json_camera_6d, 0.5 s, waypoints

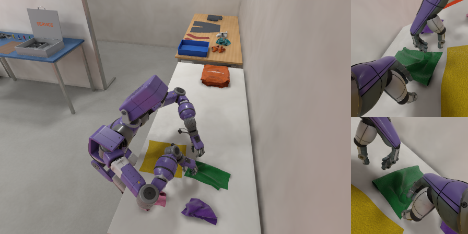R 83 339 1301, -2 75 66, 100 3 -1, 35, tips 15 22 125, 21 72 125, 4 72 125, -12 71 121. L 136 247 1400, -2 75 66, -55 -56 62, 31, tips 15 -24 124, 21 -70 125, 4 -70 125, -12 -71 122. Base. Camera 1956, 2 -75 -66
{"right": {"position": [0.083, 0.339, 1.301], "rotation": [0.030, -0.655, 0.755, 0.999, 0.033, -0.012], "gripper": 0.035, "thumb": [0.015, 0.022, 0.125], "index": [0.021, 0.072, 0.125], "middle": [0.004, 0.072, 0.125], "ring": [-0.012, 0.071, 0.121]}, "left": {"position": [0.136, 0.247, 1.400], "rotation": [-0.835, 0.350, -0.425, -0.550, -0.561, 0.619], "gripper": 0.031, "thumb": [0.015, -0.024, 0.124], "index": [0.021, -0.070, 0.125], "middle": [0.004, -0.070, 0.125], "ring": [-0.012, -0.071, 0.122]}, "base": [0.000, 0.000, 0.000]}

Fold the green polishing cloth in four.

{"right": {"position": [0.083, 0.336, 1.298], "rotation": [0.014, -0.656, 0.755, 1.000, 0.023, 0.001], "gripper": 0.035, "thumb": [0.015, 0.021, 0.124], "index": [0.021, 0.072, 0.125], "middle": [0.004, 0.071, 0.125], "ring": [-0.012, 0.072, 0.121]}, "left": {"position": [0.136, 0.247, 1.400], "rotation": [-0.835, 0.350, -0.425, -0.550, -0.561, 0.619], "gripper": 0.032, "thumb": [0.015, -0.023, 0.124], "index": [0.021, -0.070, 0.125], "middle": [0.004, -0.070, 0.125], "ring": [-0.012, -0.071, 0.122]}, "base": [0.000, 0.000, 0.000]}
